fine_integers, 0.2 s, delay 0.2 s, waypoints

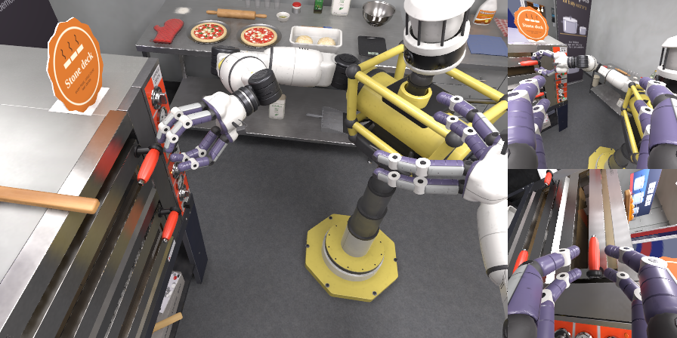R 877 -217 1364, 97 2 -23, 23 -21 95, 53, tips 29 -39 234, 29 40 235, -29 40 235, -29 -40 235. L 448 219 1528, 7 -98 -20, -98 -10 15, 202, tips 30 117 235, 29 -117 234, -29 -117 234, -29 117 234. Camera 1087 475 2109, -37 -52 -77, -81 58 0
87714,-21664,136427,15466,12613,12443,5317,2948,-3909,23435,2948,3968,23467,-2948,3967,23467,-2948,-3956,23469,44850,21865,152779,14868,-11876,10478,20170,2955,11687,23452,2948,-11689,23448,-2948,-11689,23448,-2948,11689,23448

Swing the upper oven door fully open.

93320,-21932,135400,15454,12618,12572,3908,2948,-3209,23431,2948,3163,23465,-2948,3162,23465,-2948,-3149,23466,44840,21861,152788,14857,-11872,10478,20170,2955,11687,23452,2948,-11690,23448,-2948,-11690,23448,-2948,11689,23448
